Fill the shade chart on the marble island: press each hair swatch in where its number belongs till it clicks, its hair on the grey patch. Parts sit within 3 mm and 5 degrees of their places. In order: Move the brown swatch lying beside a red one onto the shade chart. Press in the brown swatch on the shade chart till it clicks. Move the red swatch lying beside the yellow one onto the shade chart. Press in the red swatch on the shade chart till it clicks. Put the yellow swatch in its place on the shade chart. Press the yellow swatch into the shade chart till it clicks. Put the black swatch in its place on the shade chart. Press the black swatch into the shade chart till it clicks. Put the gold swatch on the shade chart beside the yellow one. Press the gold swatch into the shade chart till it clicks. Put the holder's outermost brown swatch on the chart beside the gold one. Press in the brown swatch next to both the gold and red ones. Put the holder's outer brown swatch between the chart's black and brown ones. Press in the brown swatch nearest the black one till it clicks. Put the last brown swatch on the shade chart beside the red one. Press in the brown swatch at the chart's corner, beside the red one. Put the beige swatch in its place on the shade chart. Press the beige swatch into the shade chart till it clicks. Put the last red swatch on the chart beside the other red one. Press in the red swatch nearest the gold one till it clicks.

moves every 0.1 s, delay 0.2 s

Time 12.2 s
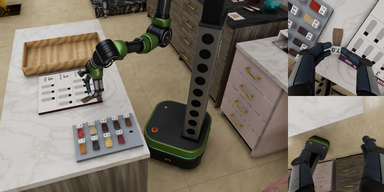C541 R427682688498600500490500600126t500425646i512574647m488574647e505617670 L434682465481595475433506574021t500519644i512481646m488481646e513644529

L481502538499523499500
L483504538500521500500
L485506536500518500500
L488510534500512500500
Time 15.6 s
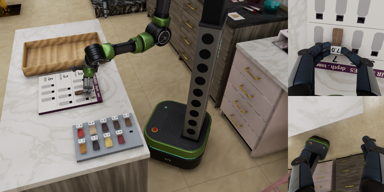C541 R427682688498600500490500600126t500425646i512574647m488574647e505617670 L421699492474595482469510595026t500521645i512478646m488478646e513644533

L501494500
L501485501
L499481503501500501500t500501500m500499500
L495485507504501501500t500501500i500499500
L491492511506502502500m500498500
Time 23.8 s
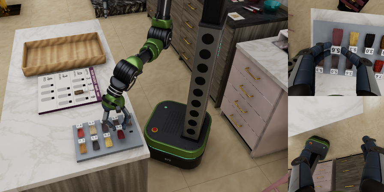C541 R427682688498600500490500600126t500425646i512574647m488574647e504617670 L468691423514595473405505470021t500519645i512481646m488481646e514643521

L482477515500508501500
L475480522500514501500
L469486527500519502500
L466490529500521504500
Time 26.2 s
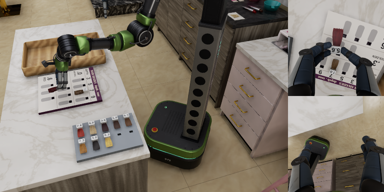C541 R427682688498600500490500600126t500425646i512574647m488574647e505617670 L393682482476595480454507589021t500519645i512481646m488481646e491637520

L472512524500508501500
L479515519t500491497i500507498m500507498
L487515512t500493498i500506498m500506498
L494513507
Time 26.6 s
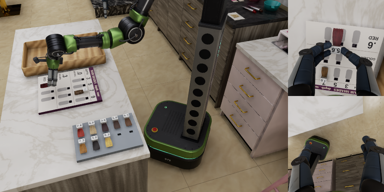C541 R426682688498600500490500600126t500425646i512574647m488574647e505617670 L380686492474595484468507594021t500519645i512481646m488481646e481633520

L499509502
L501506501
L501503500
hold
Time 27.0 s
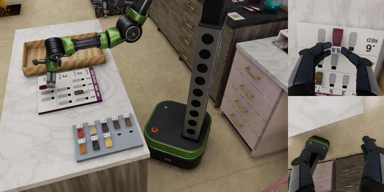C541 R427682688498600500490500600126t500425646i512574647m488574647e505618670 L378691494473595484468507595021t500519645i512481646m488481646e478631520

hold
hold
L502504500
L502509500499500500500
L502512500
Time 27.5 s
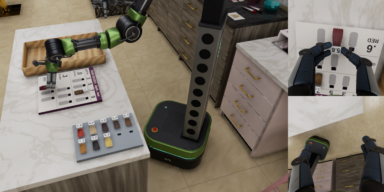C541 R427682688498600500490500600126t500425646i512574647m488574647e505617670 L377692494473595484468507595021t500519645i512481646m488481646e478631520

L502511500
L501508500
L501506500
L501505500
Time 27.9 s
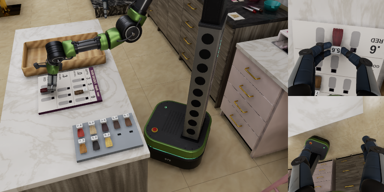C541 R427682688498600500490500600126t500425646i512574647m488574647e505617670 L378696494473595483468508595021t500519645i512481646m488481646e478631520

L502505501
hold
hold
Lt500491497i500507497
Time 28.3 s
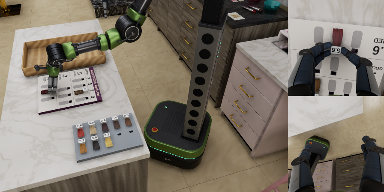C541 R427682688498600500490500600126t500425646i512574647m488574647e505617670 L378698494473595483468508595021t500519645i512481646m488481646e477631520

Lt500490497i500508497m500507498
Lt500489496i500509497m500509498
L501500500t500492497i500507498m500507498
Lt500497499i500502499m500502499
Lt500501500i500499500m500499500
Lt500502500i500498500m500498500
Lt500503500i500497500m500497500
hold
L501498500i500499500
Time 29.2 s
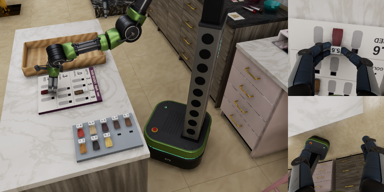C541 R427682688498600500490500600126t500425646i512574647m488574647e505617670 L378699494473595483468508595025t500521645i512479646m488479646e477631520

L502490500t500502500
L501482501t500501500
L497482506502501500500t500502500m500499500
L493488510504502501500t500502501i500499501
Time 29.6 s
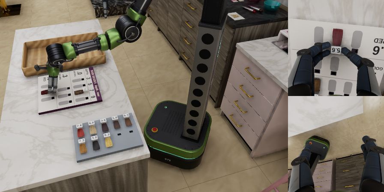C541 R427682688498600500490500600126t500425646i512574647m488574647e505617670 L378698493473595483468508595028t500523645i512477646m488478646e477631520

L490495513506502501500
L490500512506502501500
L494504508504501501500i500499500
L498507504m500499501
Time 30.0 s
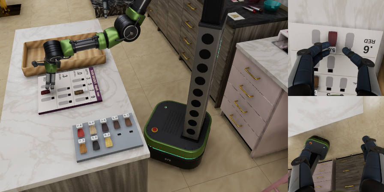C541 R427682688498600500490500600126t500425646i512574647m488574647e505617670 L375694497472595488470503595031t500525645i512476647m488477646e476630520

L501509502m500499501
L501512502
L501515501
L501517502m500498502
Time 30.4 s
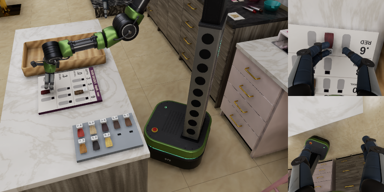C541 R427682688498600500490500600126t500425646i512574647m488574647e505617670 L373694498471595490471501596032t500525645i512476646m488477645e474629519

Lm500498504
L502516502m500497505
hold
Lm500496506
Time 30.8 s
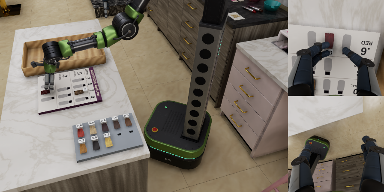C541 R427682688498600500490500600126t500425646i512574647m488574647e504617670 L373695498472595489470502595032t500525645i512476646m488477643e473628519

hold
Lm500495507
L502517502
L502519502m500495507
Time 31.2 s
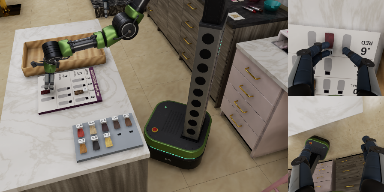C541 R427682688498600500490500600126t500425646i512574647m488574647e504617670 L373695498472595489470502595031t500525645i512476646m488477644e473628519

L502520502m500494506
hold
Lm500493506
hold
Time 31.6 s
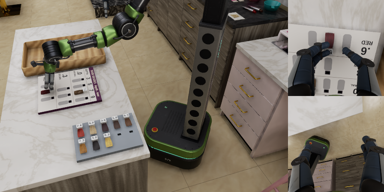C541 R427682689498600500490500600126t500425646i512574647m488574647e504617670 L373695498472595488470503595032t500525645i512476646m488477646e472628519

Lm500493506
L502518501m500492506
L502507501
L503494500m500492506
L507482495503498501500
L513473488502495502500m500493502
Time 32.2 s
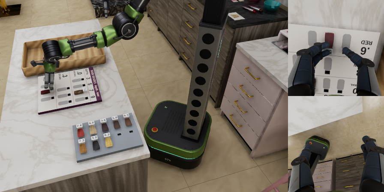C541 R427682689498600500490500600126t500425646i512574647m488574647e504617670 L373694498472595488470503595032t500525645i512476646m488476647e472628519

L523468480501489502500m500501498
L532473475501483501500m500505495
L537481469501479501500m500506496
L538489467501478501500m500503497
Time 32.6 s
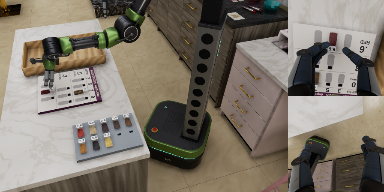C541 R426682688498600500490500600126t500425646i512574647m488574647e505618670 L376687495472595489465501594035t500525645i512476646m488470651e478632520

L537494465501478502500m500501499
L538497464501478502500
L539499463502478502500
L540499463502478503500
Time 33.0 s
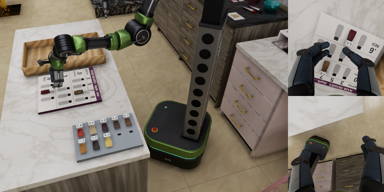C541 R427682688498600500490500600126t500425646i512574647m488574647e505617670 L389682483474595483442498582032t500525645i512476646m488476647e489637520

L541499463503479503500
L541499464502479502500
L539499464502478501500
L538500465501478500500
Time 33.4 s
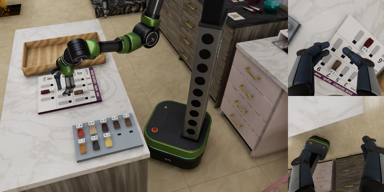C541 R427682688498600500490500600126t500425646i512574647m488574647e505617670 L403682470476595480423494563032t500525645i512476646m488476647e499640521

L537500465501478500500
L537500466500478499500
L536499467499478498500
L536499468499478496500
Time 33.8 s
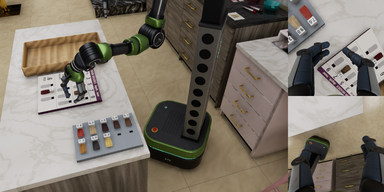C541 R427682688498600500490500600126t500425646i512574647m488574647e505617670 L416682457481595477409492540032t500525645i512476646m488476647e505642522

L535499469499479495500
L533499468498479494500
L533499468498479494500
L533500469499478494500
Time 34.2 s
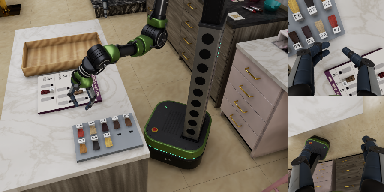C541 R427682688498600500490500600126t500425646i512574647m488574647e505617670 L429682445492596472401496515032t500525645i512476646m488476647e507642522

L534501469499478495500
L534503468499479496500
L534506468499483497500
L532509470500487498500
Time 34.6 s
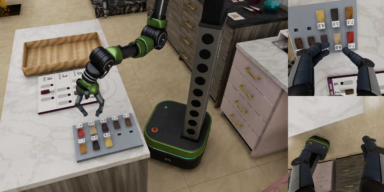C541 R427682688498600500490500600126t500425646i512574647m488574647e505617670 L439682435504596471400502491032t500525645i512476646m488476647e507641519

L527514476
L522516481
L514516488
L508514494
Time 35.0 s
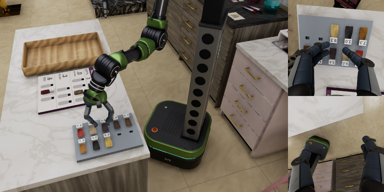C541 R427682688498600500490500600126t500425646i512574647m488574647e505617670 L451686422514595473404505471032t500525645i512476646m488476647e507640515

L504510498
L502506501
L501503501
L501502501
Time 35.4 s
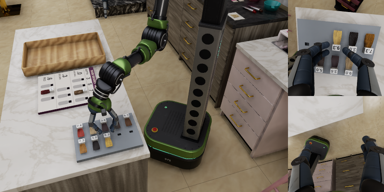C541 R427682688498600500490500600126t500425646i512574647m488574647e504617670 L455691419514595473405505471032t500525645i512476646m488476647e508640514

hold
hold
hold
L501507500
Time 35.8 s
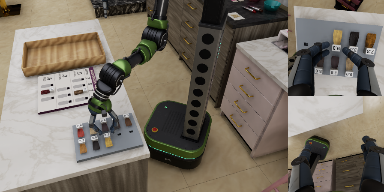C541 R427682688498600500490500600126t500425646i512574647m488574647e504617670 L455692419514595473405505471032t500525645i512476646m488476647e508640514

L501514500
L501518500
L502516500
L502510501
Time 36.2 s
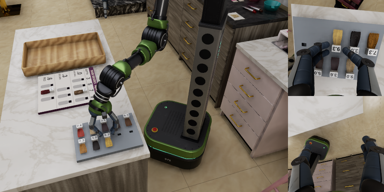C541 R427682688498600500490500600126t500425646i512574647m488574647e504617670 L455695419514595473405506471032t500525645i512476646m488476647e508640514

hold
hold
L501501501t500496500i500504500m500504500
Lt500495500i500505500m500504500
